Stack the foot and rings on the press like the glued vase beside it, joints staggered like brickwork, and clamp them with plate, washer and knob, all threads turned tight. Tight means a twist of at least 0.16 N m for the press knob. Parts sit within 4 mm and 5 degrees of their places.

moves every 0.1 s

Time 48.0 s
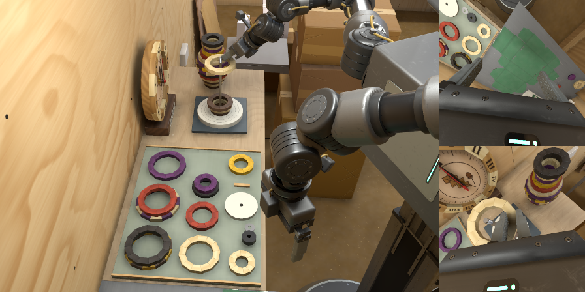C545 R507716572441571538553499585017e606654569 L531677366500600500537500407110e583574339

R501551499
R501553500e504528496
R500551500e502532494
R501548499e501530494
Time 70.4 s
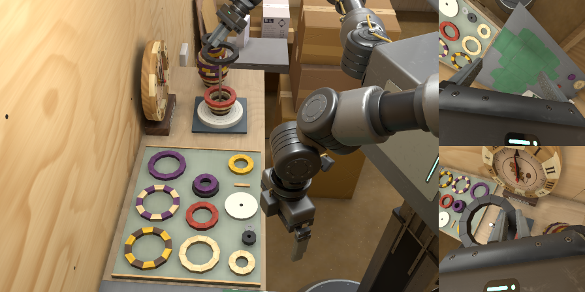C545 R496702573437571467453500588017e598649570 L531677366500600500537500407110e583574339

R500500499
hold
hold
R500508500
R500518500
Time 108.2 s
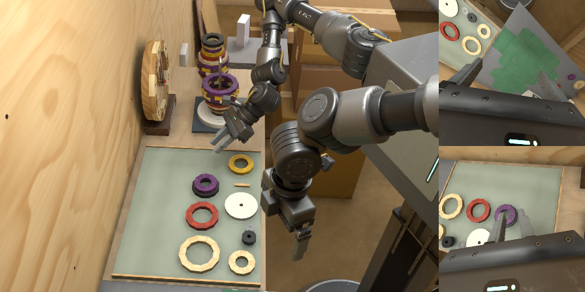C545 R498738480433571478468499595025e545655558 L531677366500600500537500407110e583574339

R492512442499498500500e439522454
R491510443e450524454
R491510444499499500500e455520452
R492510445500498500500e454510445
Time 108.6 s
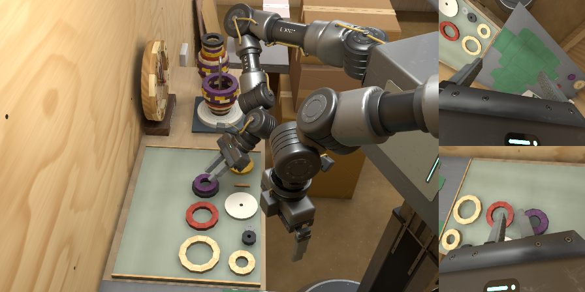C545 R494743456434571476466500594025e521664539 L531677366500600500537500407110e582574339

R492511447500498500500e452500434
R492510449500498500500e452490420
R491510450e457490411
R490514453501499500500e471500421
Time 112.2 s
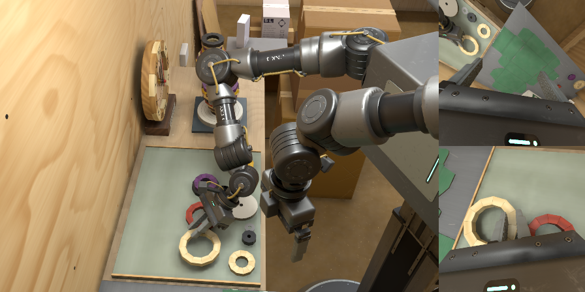C545 R483759424435571473462500593017e501673495 L531677366500600500537500407110e582574339

R504469540500499500500e509478549
R504474548e519485563
R505478551500499500500e529492571
R505478551e536493570
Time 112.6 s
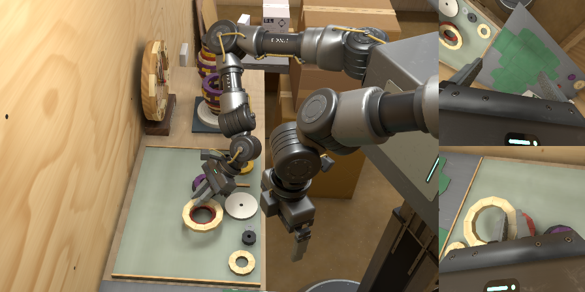C545 R485749444435571473461500592017e508667519 L531677366500600500537500407110e582574339

R505477552500499500500e539485565
R504476551500499501500e542481559
R504477551500499501500e546480554
R505478550500499500500
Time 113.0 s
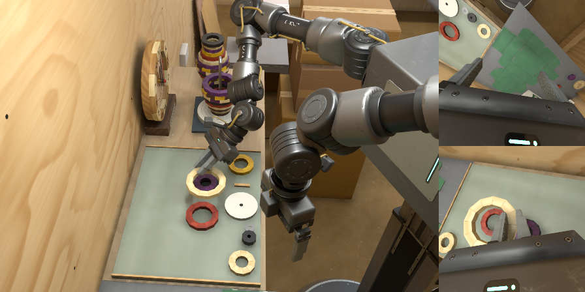C545 R486739466435571472460500592017e526660544 L531677366500600500537500407110e582574339

R505478551500499500500
R505478552500499500500
R504478552500499500500
R505477550500499500500
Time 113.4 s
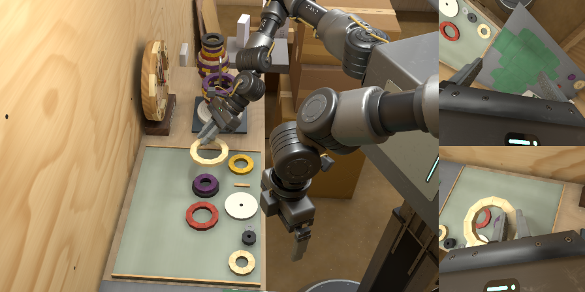C545 R488730487436571471458500591017e551653562 L531677366500600500537500407110e583574339

R505477550500499500500
R504478551500499500500
R504478551500499500500e557498512
R504477552500499500500e552500507
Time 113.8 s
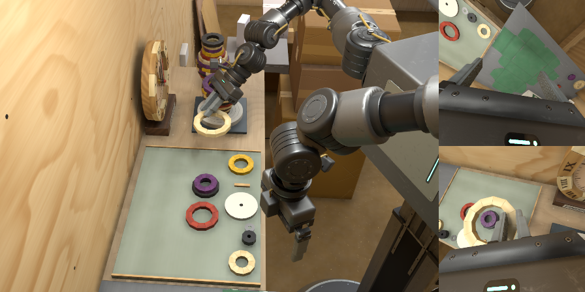C545 R491720508436571469456500590017e576650569 L531677366500600500537500407110e583574339

R504477551500499500500
R505478551
R505478551500499500500
R504478551
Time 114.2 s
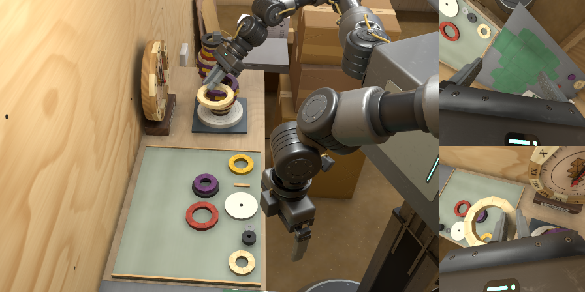C545 R493711530437571468455500589017e593648571 L531677366500600500537500407110e583574339

R504477551500499500500e522494500
R504478551
R504479552500499500500
R505481552
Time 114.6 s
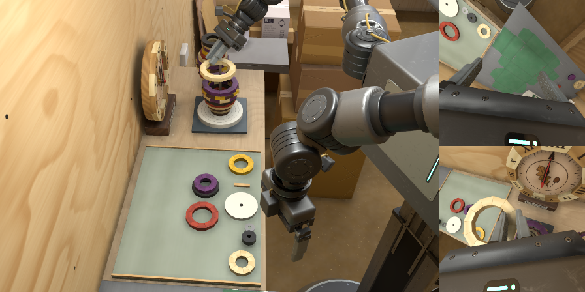C545 R495702552437571467454500589017e600645570 L531677366500600500537500407110e582574339

R505485551
R504491548e498493500
R503500536e495497500
R501507524e495502501
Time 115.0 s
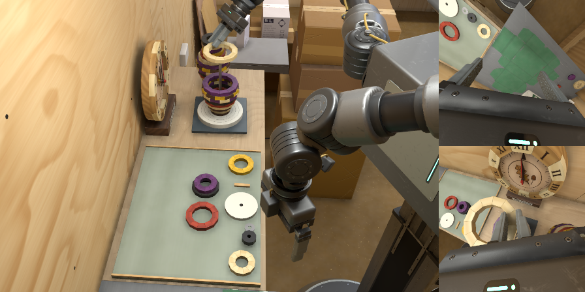C545 R496700569437571467453500589017e600641570 L531677366500600500537500407110e583574339

R500509512
R500506504
hold
hold
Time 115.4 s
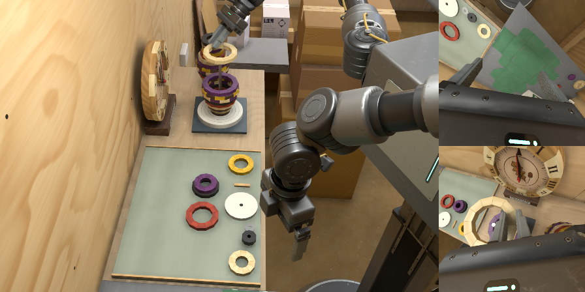C545 R496702571437571467454500589017e599642570 L531677366500600500537500407110e582574339

hold
hold
R500507500
R500516500
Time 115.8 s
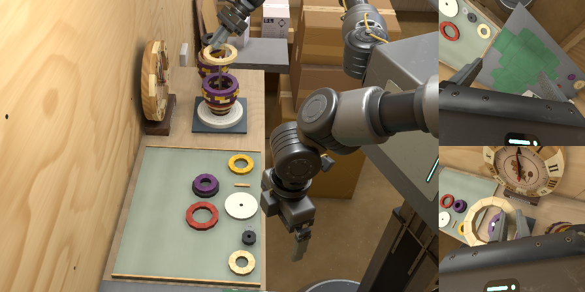C545 R496704571437571467454500589017e599642570 L531677366500600500537500407110e582574339

R500530500501500500500
R500541500
R500546500
R500544500e491519502
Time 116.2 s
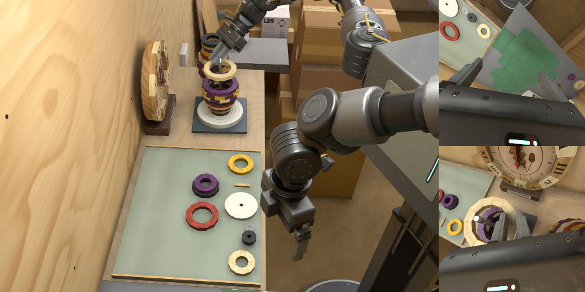C545 R496721571437571468453499589017e596648570 L531677366500600500537500407110e582574339

R500533500501500499500e493515499
R501523499
R501513499
R501506500500500500511
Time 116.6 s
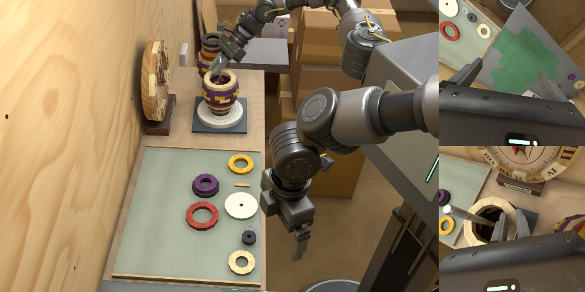C545 R496730571438572468453499588017e594653571 L531677366500600500537500407110e583574339

hold
hold
R500500499
hold
hold
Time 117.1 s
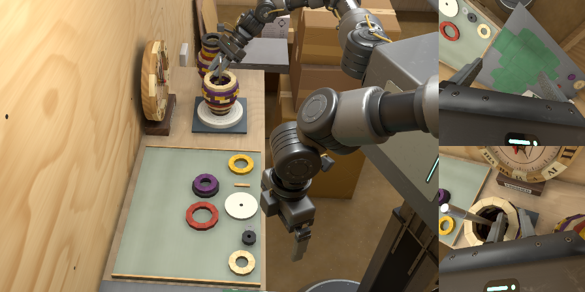C545 R496730571438572468453499588028e594653571 L531677366500600500537500407110e583574339

hold
R503492501
R507482504
R513469506
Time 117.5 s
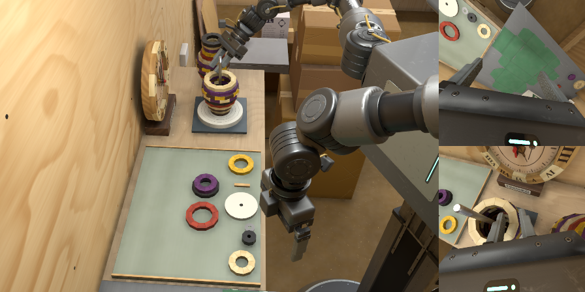C545 R498725572438572468453499588028e595651570 L531677366500600500537500407110e583574339

R517457508
R520450509e524477498
R520447510e521477496
R520447510
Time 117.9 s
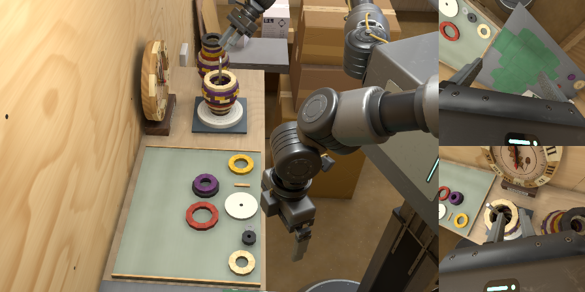C545 R506704576438572468454499589028e605642569 L531677366500600500537500407110e582574339

R519448510
R519448510
R518451507499500500540
R514463499499500500540
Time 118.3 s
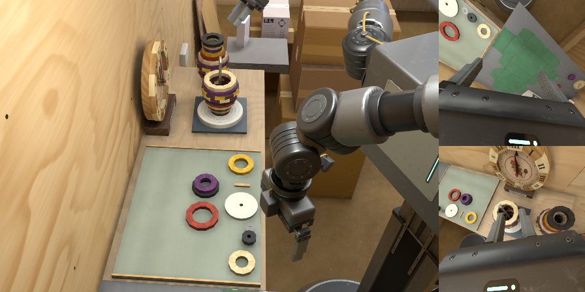C545 R514684580438572468454499589037e611629566 L531677366500600500537500407110e582574339

R509478488500499500540
R501500473500499500540
R496515462500500501540e513521501
R492525454499500501532
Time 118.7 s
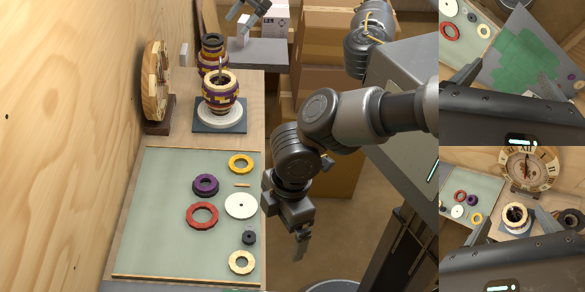C545 R514685568438571468453499588094e617630565 L531677366500600500537500407110e582574339

R491527452
R492527451
R492527450
R492527450
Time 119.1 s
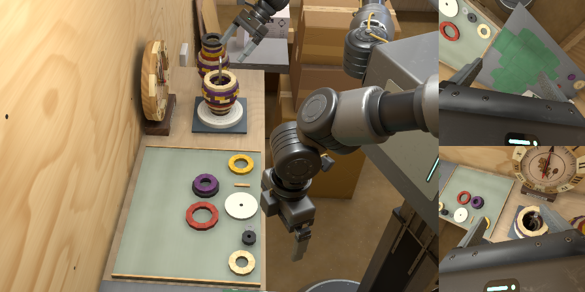C545 R510696547438571468453499588105e617639567 L531677366500600500537500407110e582573339

R491527450500499500500
R492527451e481517505
R492528451e477517506
R491528451e471517506
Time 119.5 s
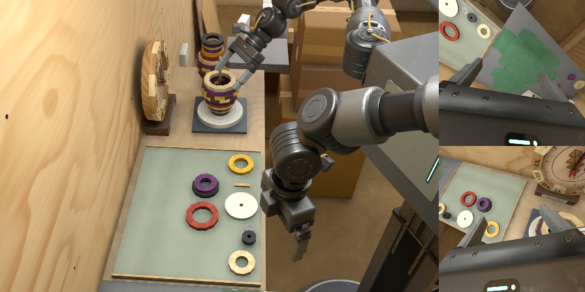C545 R507708527438571467453499588105e609646569 L531677366500600500537500407110e583574339

R492527451
R492527450
R492527451
R492528451
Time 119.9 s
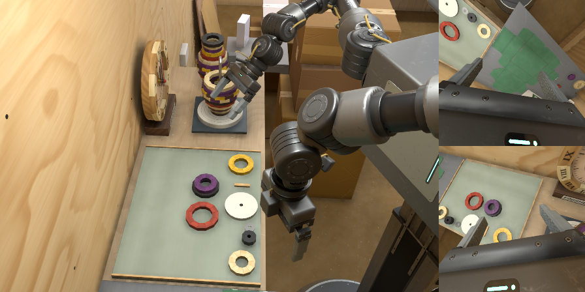C545 R503720506438571467453499588105e593651571 L531677366500600500537500407110e583574339

R491527451499499500500
R491527451
R491527451e423499483
R492527451
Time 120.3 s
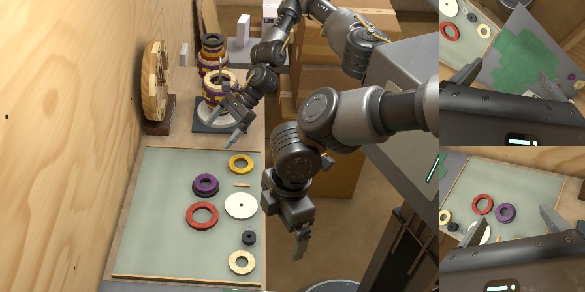C545 R499731486438571466452500588105e565653567 L531677366500600500537500407110e583574339

R493528451
R492528450e432524462
R492528450e442532459
R493528450e450535456
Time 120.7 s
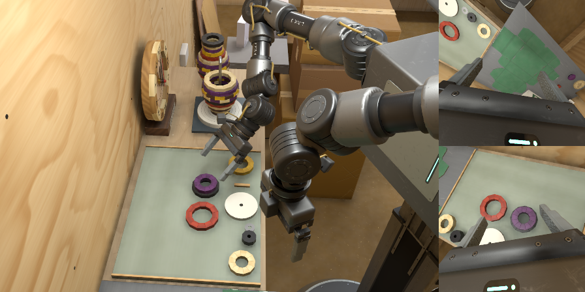C545 R496743465438571466452500588105e535661552 L531677366500600500537500407110e582574339

R491526451e455532453
R492527454e463529454
R492528459e471528456
R493526471e481521467
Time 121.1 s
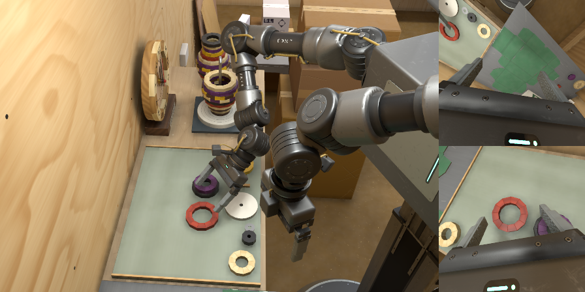C545 R492755447438571466452500588105e519674532 L531677366500600500537500407110e583574339

R494521483
R497514493
R498507498
hold
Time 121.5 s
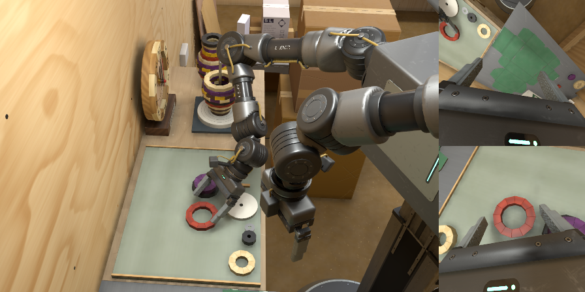C545 R490760444438571466452500588105e516678526 L531677366500600500537500407110e583574339

hold
hold
R498506498
R495511497
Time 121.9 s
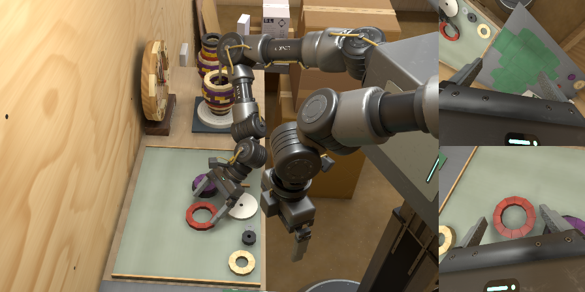C545 R490762443438571466452500588105e516679526 L531677366500600500537500407110e583574339

R494515496500499500500
R495515497
R497512498
R499506500
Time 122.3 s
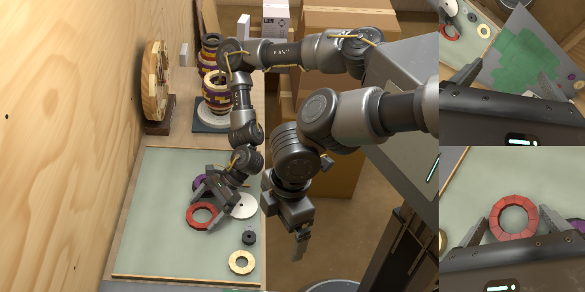C545 R488767442438571466451500587105e516682523 L531677366500600500537500407110e583574339

R500502500
hold
hold
R500500500500500500473
hold
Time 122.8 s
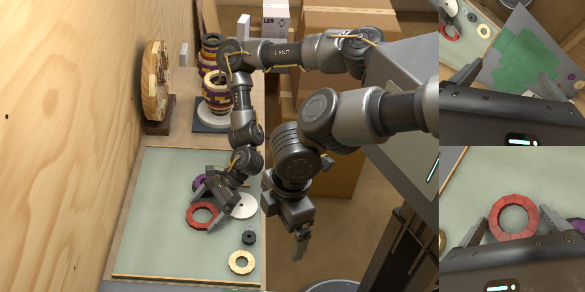C545 R488768442438571466451500587102e516682523 L531677366500600500537500407110e583574339

hold
hold
hold
hold
R500492500
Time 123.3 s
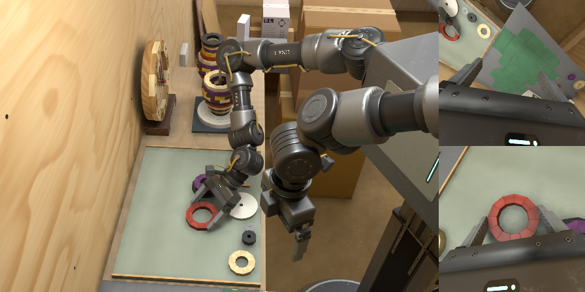C545 R488767442438571466451500587096e516682523 L531677366500600500537500407110e583574339

R500483502
R501472512
R503465523500499500500e510471530
R505466535500498500500e519467540
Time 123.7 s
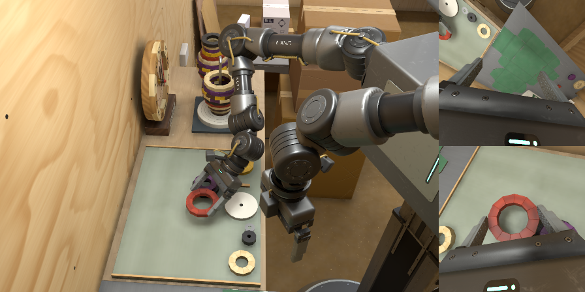C545 R489755449439571465450500587096e518675530 L531677366500600500537500407110e582574339

R506470544500497500500e530468547
R506473548500496500500e539471548
R506473547499497500500e544470546
R505473547500497500500
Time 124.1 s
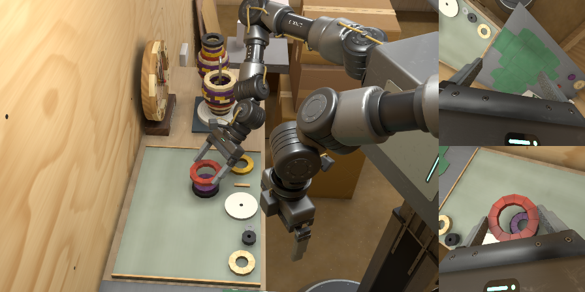C545 R491744468440571462446500584096e532662549 L531677366500600500537500407110e583574339

R505473547500497500500
R506473547500497500500
R506473547500497500500
R506473547500497500500
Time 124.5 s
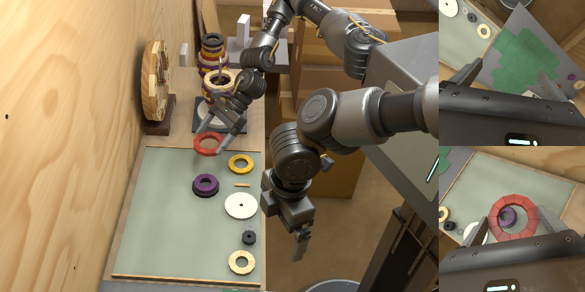C545 R494733488442571459442500582096e556652564 L531677366500600500537500407110e583574339

R505473548500497500500
R505473547500497500500
R505474547500497500500e551490509
R505474546500497500500e545493505
